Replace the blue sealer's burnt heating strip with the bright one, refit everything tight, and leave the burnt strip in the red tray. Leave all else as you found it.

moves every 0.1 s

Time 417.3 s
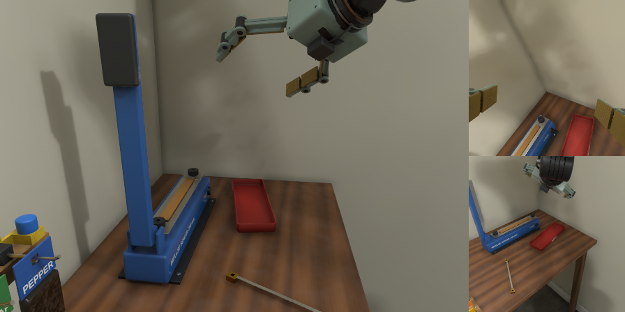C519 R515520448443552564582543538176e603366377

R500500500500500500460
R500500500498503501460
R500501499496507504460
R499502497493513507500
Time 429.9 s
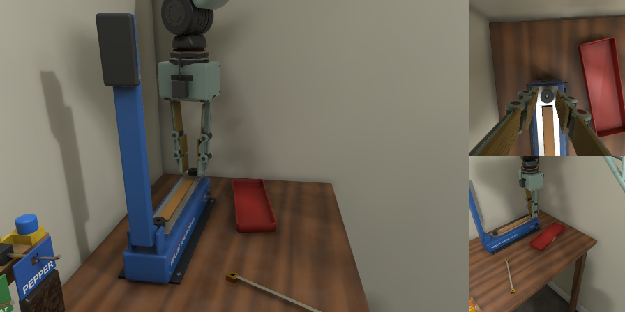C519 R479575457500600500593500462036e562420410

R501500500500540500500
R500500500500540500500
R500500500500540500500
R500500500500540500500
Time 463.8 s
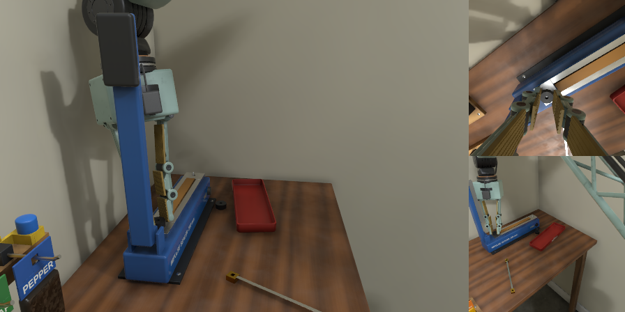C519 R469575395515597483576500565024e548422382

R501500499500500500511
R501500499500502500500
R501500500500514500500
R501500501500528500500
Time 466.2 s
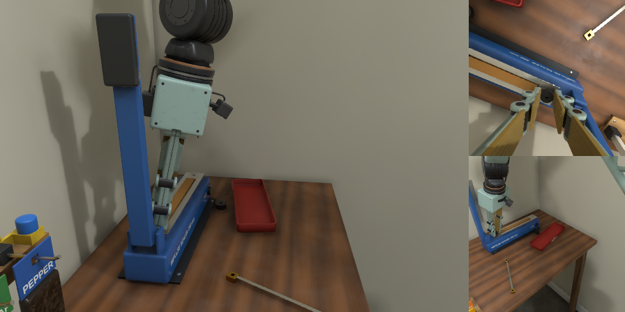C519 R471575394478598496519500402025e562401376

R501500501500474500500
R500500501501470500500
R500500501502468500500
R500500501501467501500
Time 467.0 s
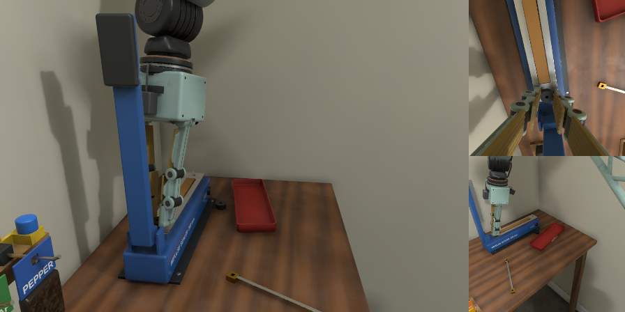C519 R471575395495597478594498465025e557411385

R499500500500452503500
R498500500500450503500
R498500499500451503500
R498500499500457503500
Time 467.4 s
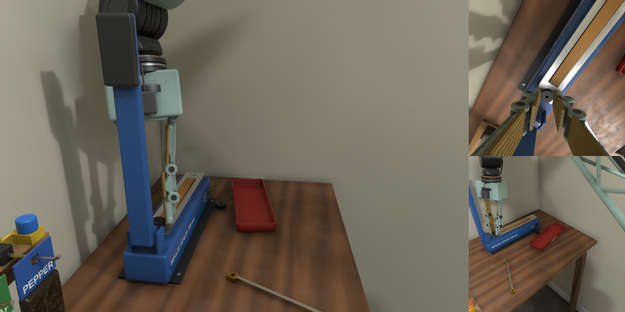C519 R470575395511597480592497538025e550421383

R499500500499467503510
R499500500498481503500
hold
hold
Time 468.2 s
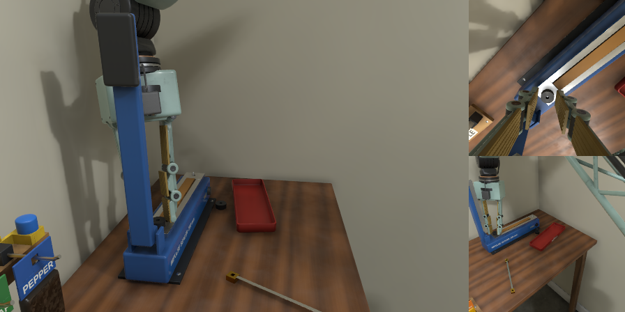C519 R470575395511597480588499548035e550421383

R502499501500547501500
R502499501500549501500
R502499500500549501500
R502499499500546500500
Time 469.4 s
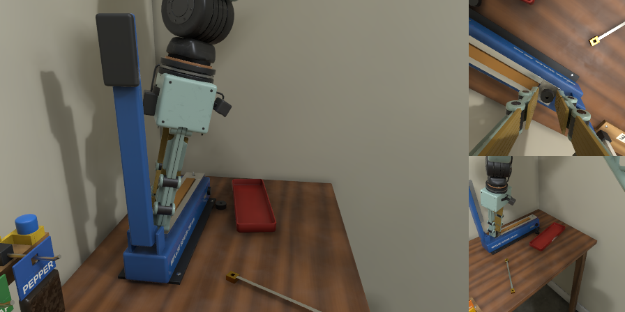C519 R472575394478597494523500403035e562401377

R500500499500510500500
R501500500500502500500
hold
hold
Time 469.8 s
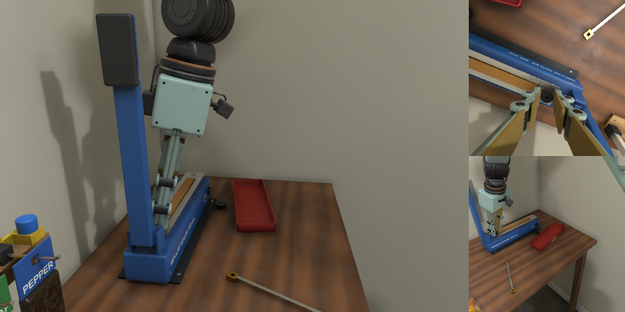C519 R471575394477597496515500401026e562401376

hold
R500500500500493500493
R500500501500482500504
R500500501501474500500
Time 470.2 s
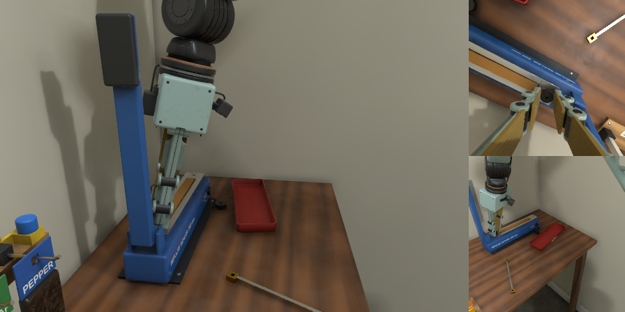C519 R471575394478597494523499403026e562401378

R500500501501470500500
R500500501502469500500
R500500501502468501500
R499500501501465501500
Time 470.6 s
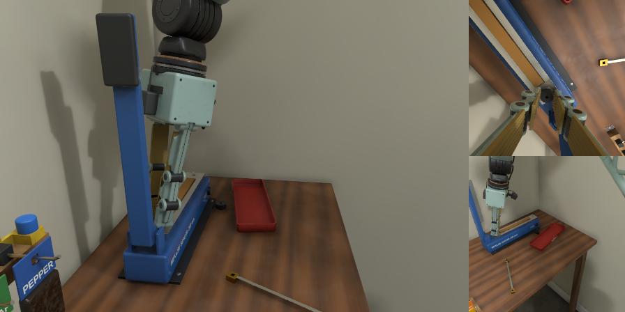C519 R471574395484597485564499423026e560405383

R499500500501462501500
R499501500501458502500
R499501500501455503500
R498501500500453503500
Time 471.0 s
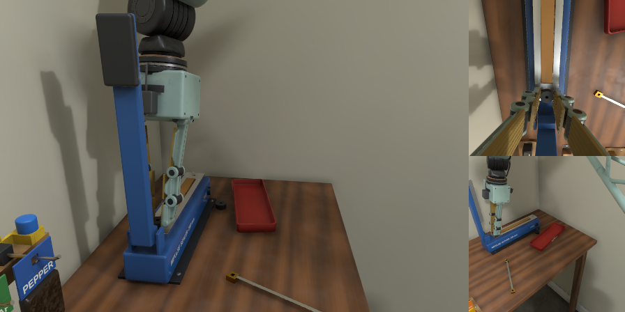C519 R470574395498597477599498483026e555413385

R498501499500451503500
R498501499500451503500
R499501499500458503500
R499501499499467503500
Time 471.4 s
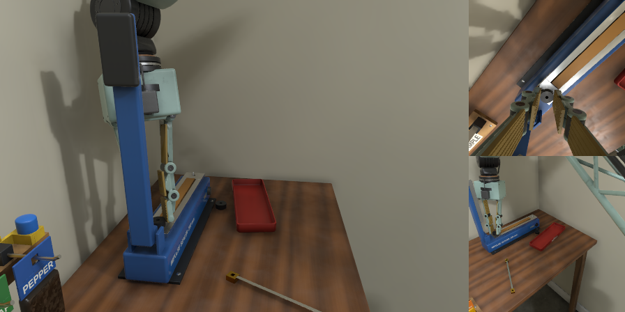C519 R470574395514597482586498552026e549422382

R500501499499481502500
hold
hold
R500500500499501501510
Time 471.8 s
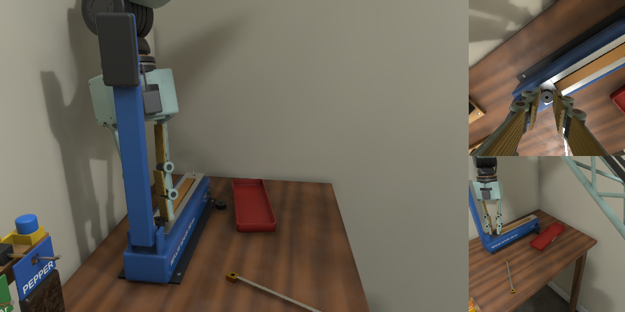C519 R470574395515597483576499565025e548422381

R500500500499501500509
R500500500500500500500
hold
R500500500500502500500
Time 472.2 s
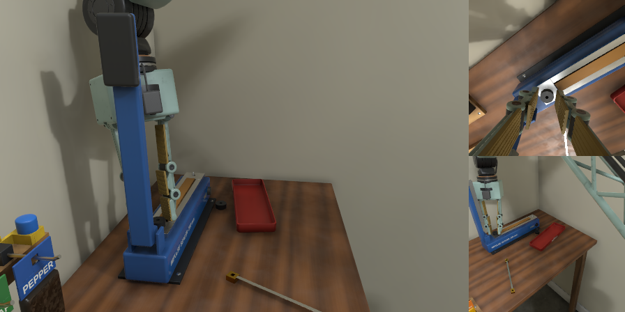C519 R470574395515597483576500565035e548422382

R500500500500514500500
R501500501500527500500
R502499501500539501500
R502500501500547501500
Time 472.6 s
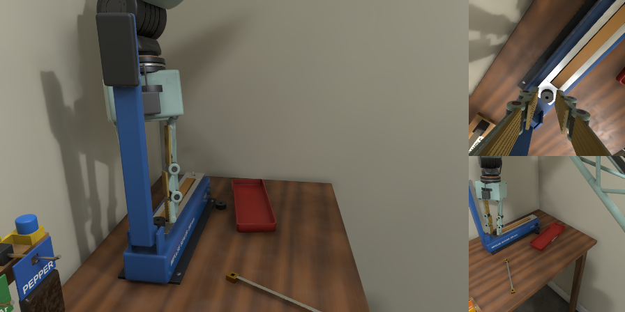C519 R470575395508598479595499533035e551419384

R503499500500550501500
R502499500499549501500
R502499499499546500500
R501499500500543500500
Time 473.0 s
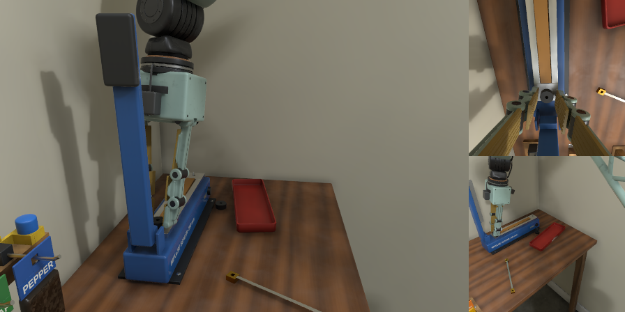C519 R471575395491597479592500460035e558409385

R501500499500540500500
R501499499500536500500
R501500499500533499500
R501500498501531499500
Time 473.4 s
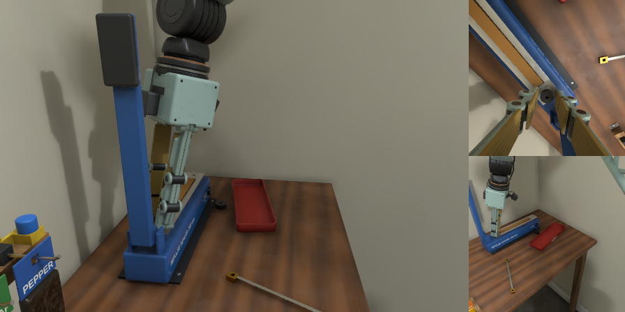C519 R471575395481597487555499416035e561404381

R501499498501530500500
R501499499501528500500
R500501499500521500485
R499501499500510500500
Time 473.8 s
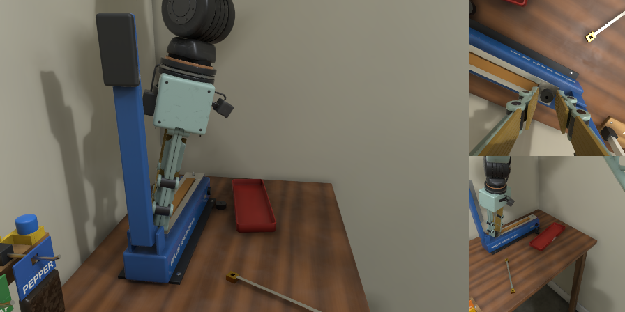C519 R471575394477597496517500401035e562401377

hold
hold
hold
hold
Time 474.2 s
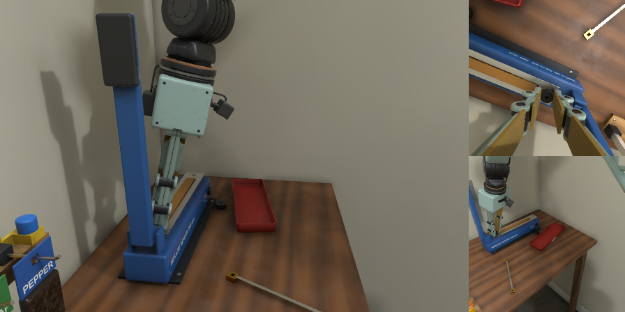C519 R471575394477597496515500401024e562401376

R500500500500493499500
R500500501500482499500
R500500501500474500500
R500500501501471501500
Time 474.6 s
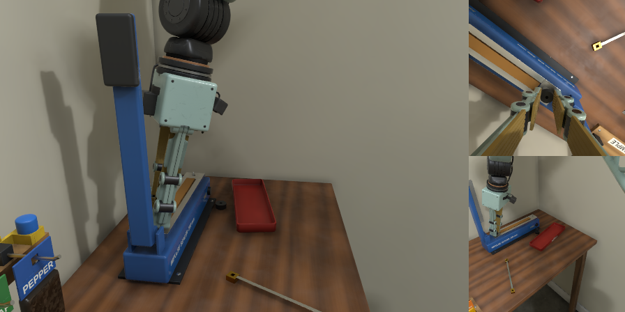C519 R471575394480597488543498410024e562402380

R500500501502469501500
R500500501502468500500
R499500501501465501500
R499500500501461502500
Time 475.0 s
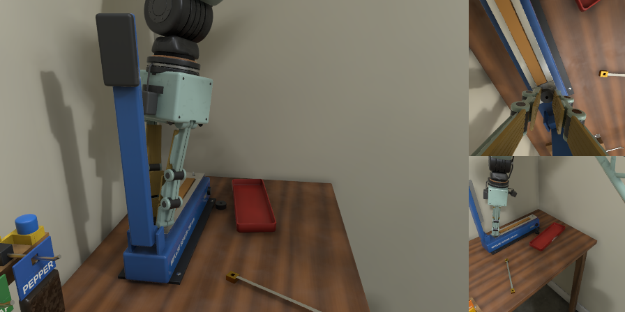C519 R471575395490597480583498444024e559407384

R499500500501459502500
R499500500501456503500
R498500500500453503500
R498500499500451503500
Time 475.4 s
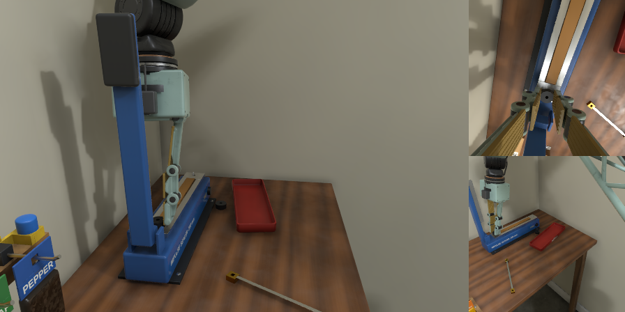C519 R470574395503597477600498501024e554416385

R498500499500451503500
R499500499499458503500
R499500499499468503510
R499500499499482502500
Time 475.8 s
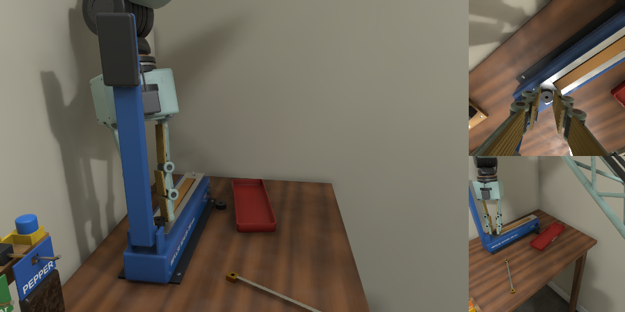C519 R470574395516597483577499564031e548422382

R500500500499494502500
hold
R500500500500503501500
R499500500500514500500
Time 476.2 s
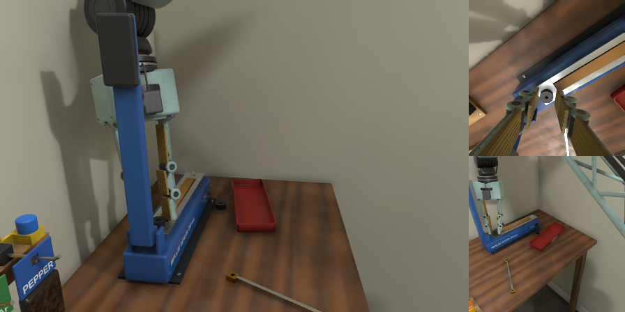C519 R470574395514597483578500562035e549422382

R501500500500527500500
R502500501500539501500
R502499500500547501500
R502499501500550500500
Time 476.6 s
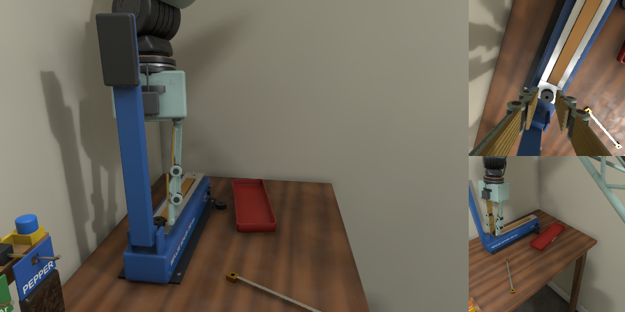C519 R470575395501598478600500504035e553416385

R502499500499549500500
R502500499500546501500
R502499499500543501500
R501499499500540500500
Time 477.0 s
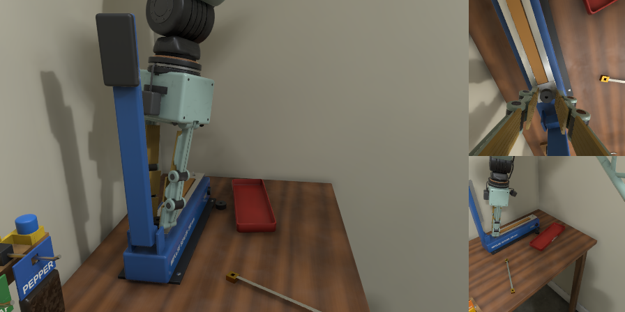C519 R471575395486597482579500439034e559407384

R501500500500536500500
R501500498500533500500
R501499498500531499500
R500499499501530499500
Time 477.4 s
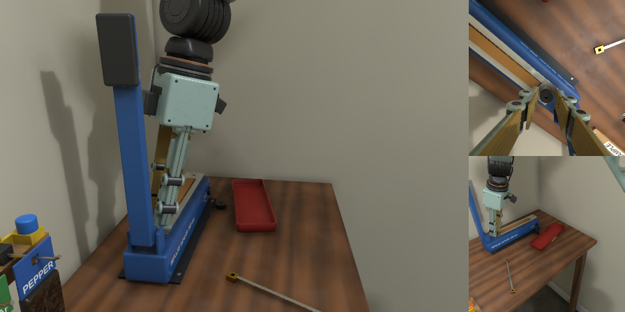C519 R471574394479597491539499408035e562402380

R500500499501529500500
R501500498500521500485
R500500500500509500500
hold
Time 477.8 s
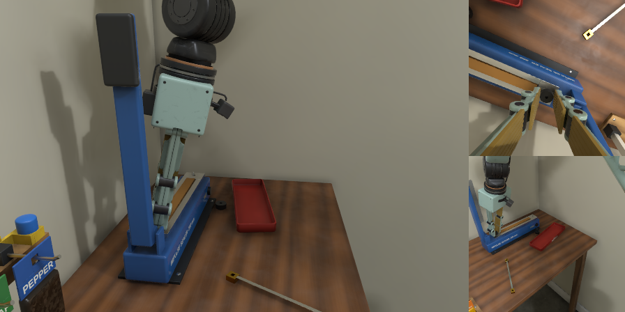C519 R472574394477597496515500401027e562400376

R500500500
hold
hold
R500500500500494499493
R500500501501482499504
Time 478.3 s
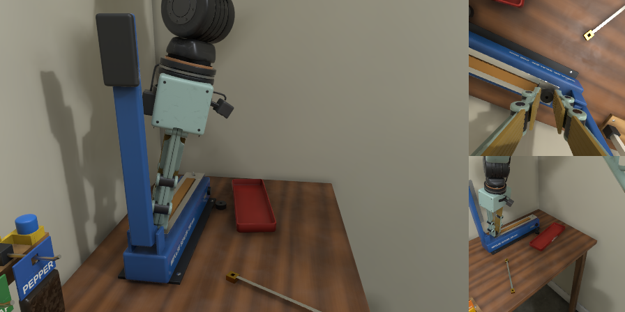C519 R471574394478597495519500402026e562401377

R500500501500474500500
R500500501500471501500
R500500501501469501500
R500500501503468500500
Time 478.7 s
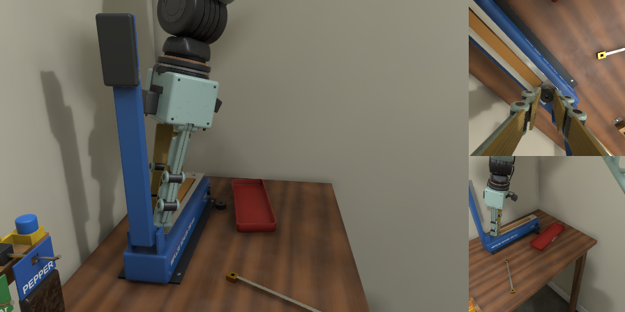C519 R471574394483597485559498419026e561404382

R499500501502465501500
R499500500500461502500
R499500500500458502500
R499500500501456503500
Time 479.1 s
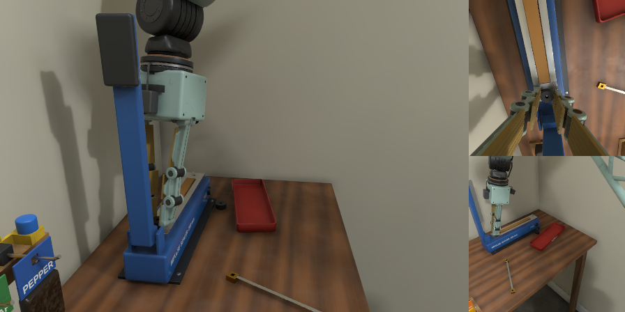C519 R471574395495597477594497466026e557411385

R498500500501453503500
R498501499500451503500
R498501499499452503500
R499501499499458503500
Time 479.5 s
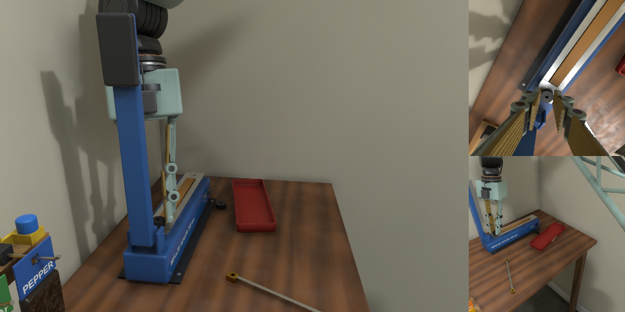C519 R470574395511597479592497538026e550421384

R499501499499467503500
R499501499500482503500
hold
R500501500499499501500
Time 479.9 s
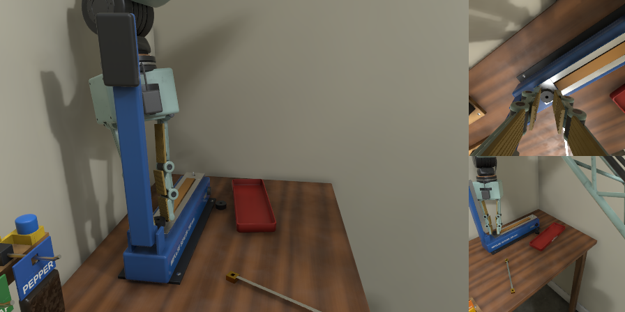C519 R470574395514598484576499565026e549422381

hold
hold
R500500500500501501510
R500500500500501500509
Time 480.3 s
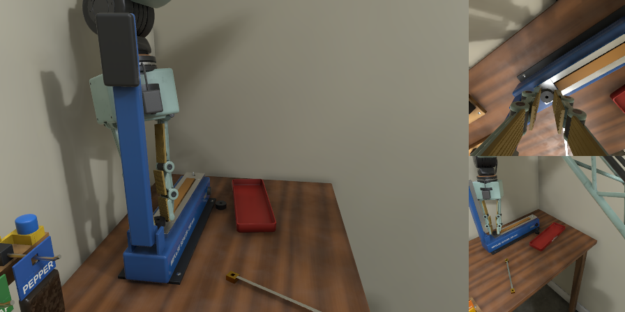C519 R470574395515597483576500565026e549422382

R500500500500500500500
R499501500
R500500500500502500500
R500500500500514500500
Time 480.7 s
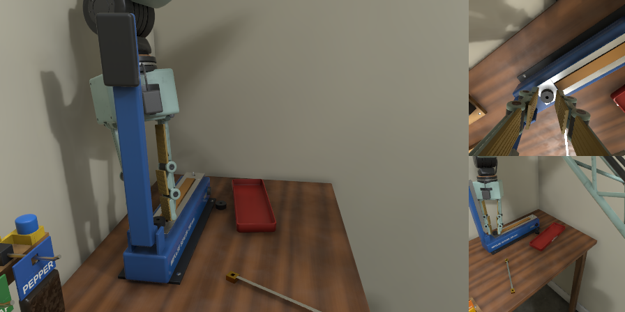C519 R470574395515597483577500564035e549422382

R501500501500527500500
R502499501500539500500
R502499501499547501500
R503499500499550501500
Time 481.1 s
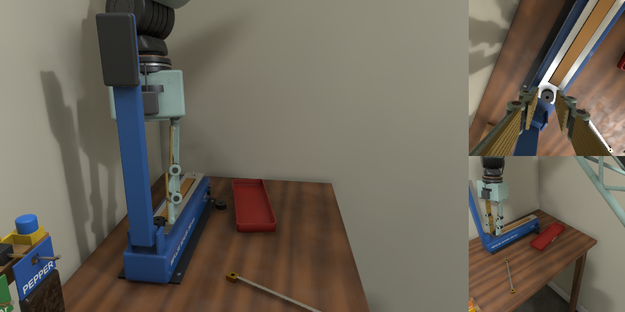C519 R470574395504597478599499514035e553416385

R502499500500549501500
R501500499500546500500
R502499500500542500500
R502500500500540500500
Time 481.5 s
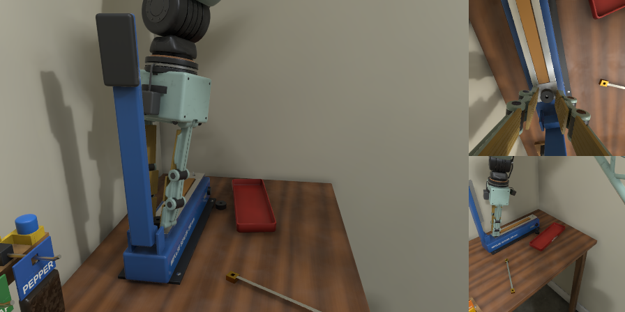C519 R471575395488597481584500446035e559408384

R501499498500537500500
R501499498500533500500
R501500499501531499500
R501499499501530499500
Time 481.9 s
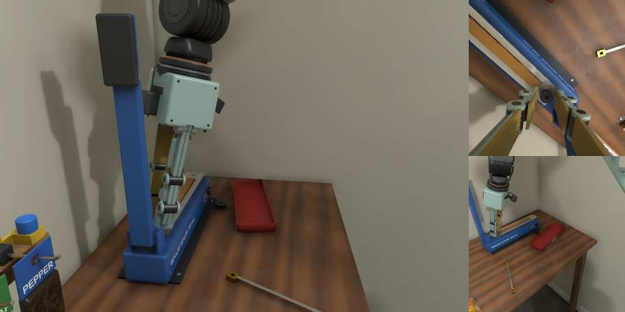C519 R472574394480597490544500410035e562402380

R500500499501528500500
R500501499500521500485
R499500499500510500500
R500500500
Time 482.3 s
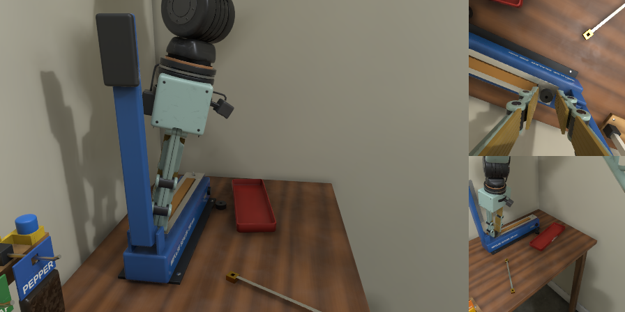C519 R471574394477597496515500401033e562400376

hold
hold
hold
R501500500500493500493
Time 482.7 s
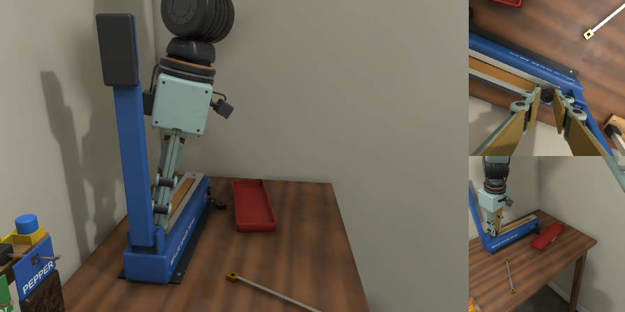C519 R471574394477597496515500401026e562401376

R501500501500482500504
R500500501500474499500
R500500501501470499500
R500500501502469500500
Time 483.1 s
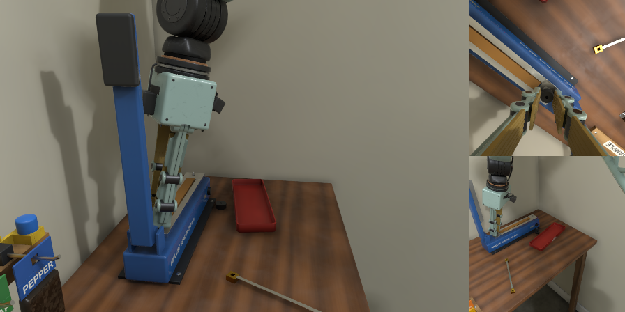C519 R471574394482598488549498413026e561403381

R500500501501468502500
R499500501501464502500
R499500500501461501500
R499500500501459502500
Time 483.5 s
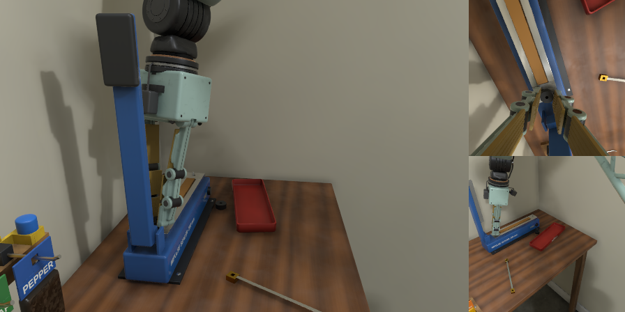C519 R471574395491597479587497451025e558409385

R498500500501455503500
R498500499501453503500
R498500499500451503500
R498500498500451503500
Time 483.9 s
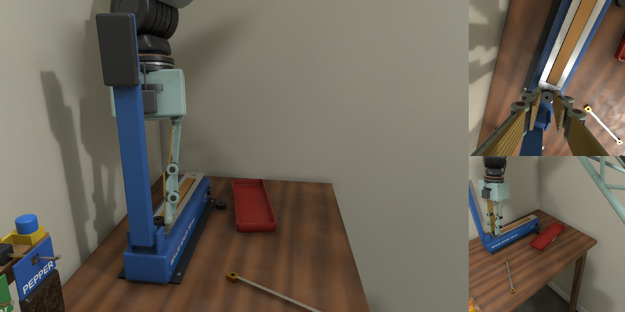C519 R470574395507597478598498520024e552418385

R499501498500458502504
R499501498500467502510
R500501499499481502500
hold
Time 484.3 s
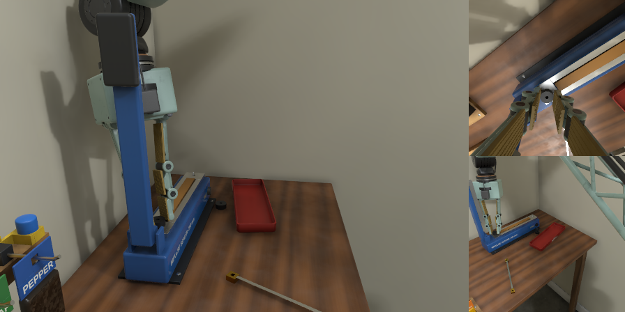C519 R470574395516597484576498565031e548423381

hold
R500500500499503501500
R500500500499514501500
R500500501500527501500
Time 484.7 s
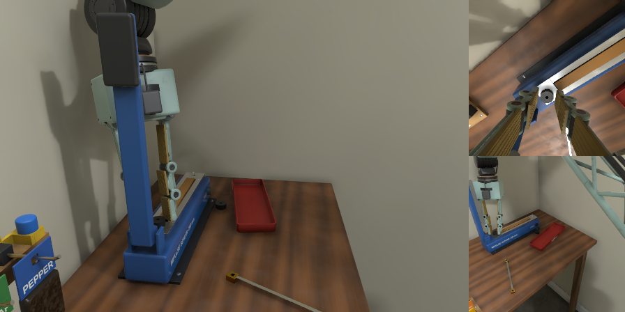C519 R470574395515597482578499562035e549422382

R501499500500539501500
R502499500500547501500
R503499501500550500500
R502499500499549500500
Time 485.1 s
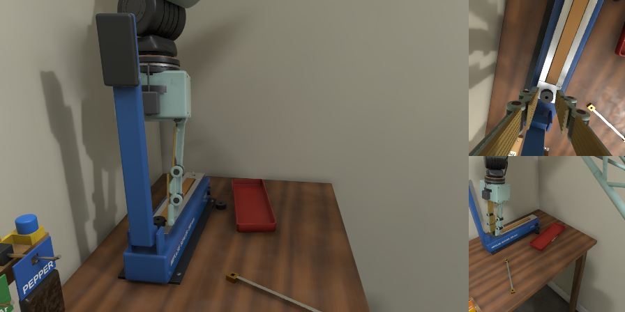C519 R470575395501598478600500504035e555414385

R502499499499546501500
R501499500500542501500
R502499499500540500500
R501500498500536499500
